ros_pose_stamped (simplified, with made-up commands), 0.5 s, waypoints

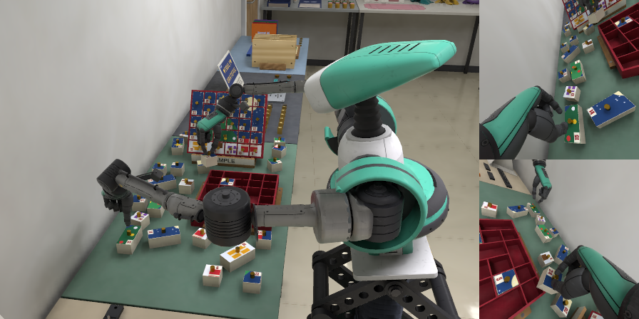R 529 -370 122, 2 12 -99, 82 57 8, 1, tips 15 35 124, 16 58 126, 7 44 68, -10 41 61, -22 40 55. L 679 14 91, -1 0 -100, -42 91 0, 9, tips 15 -30 124, 15 -64 125, 6 -44 74, -10 -40 66, -21 -39 59. Base. Camera 214 1015 826, 13 -88 -46, -99 -15 0
right_pose: {position: {x: 0.5291, y: -0.3699, z: 0.1216}, orientation: {x: -0.461, y: -0.885, z: -0.055, w: 0.019}}
right_gripper: {position: 0.0010}
right_thumb: {thumb_x: 0.0150, thumb_y: 0.0350, thumb_z: 0.1241}
right_index: {index_x: 0.0161, index_y: 0.0580, index_z: 0.1258}
right_middle: {middle_x: 0.0066, middle_y: 0.0441, middle_z: 0.0676}
right_ring: {ring_x: -0.0097, ring_y: 0.0410, ring_z: 0.0606}
right_little: {little_x: -0.0216, little_y: 0.0404, little_z: 0.0548}
left_pose: {position: {x: 0.6789, y: 0.0136, z: 0.0911}, orientation: {x: 0.215, y: -0.977, z: 0.001, w: 0.004}}
left_gripper: {position: 0.0093}
left_thumb: {thumb_x: 0.0152, thumb_y: -0.0297, thumb_z: 0.1241}
left_index: {index_x: 0.0150, index_y: -0.0644, index_z: 0.1252}
left_middle: {middle_x: 0.0064, middle_y: -0.0436, middle_z: 0.0743}
left_ring: {ring_x: -0.0096, ring_y: -0.0404, ring_z: 0.0659}
left_little: {little_x: -0.0211, little_y: -0.0394, little_z: 0.0592}
base: {forward: 0.0000, left: 0.0000, turn_left: 0.000}

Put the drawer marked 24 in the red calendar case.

right_pose: {position: {x: 0.5110, y: -0.3644, z: 0.1201}, orientation: {x: -0.115, y: -0.990, z: -0.060, w: 0.054}}
right_gripper: {position: 0.0000}
right_thumb: {thumb_x: 0.0158, thumb_y: 0.0404, thumb_z: 0.1226}
right_index: {index_x: 0.0159, index_y: 0.0528, index_z: 0.1247}
right_middle: {middle_x: 0.0066, middle_y: 0.0440, middle_z: 0.0675}
right_ring: {ring_x: -0.0097, ring_y: 0.0411, ring_z: 0.0604}
right_little: {little_x: -0.0213, little_y: 0.0404, little_z: 0.0547}
left_pose: {position: {x: 0.6809, y: 0.0140, z: 0.0907}, orientation: {x: 0.218, y: -0.976, z: 0.001, w: 0.001}}
left_gripper: {position: 0.0097}
left_index: {index_x: 0.0148, index_y: -0.0643, index_z: 0.1252}
left_middle: {middle_x: 0.0063, middle_y: -0.0437, middle_z: 0.0745}
left_ring: {ring_x: -0.0097, ring_y: -0.0404, ring_z: 0.0659}
left_little: {little_x: -0.0209, little_y: -0.0393, little_z: 0.0592}
base: {forward: 0.0001, left: -0.0001, turn_left: 0.000}
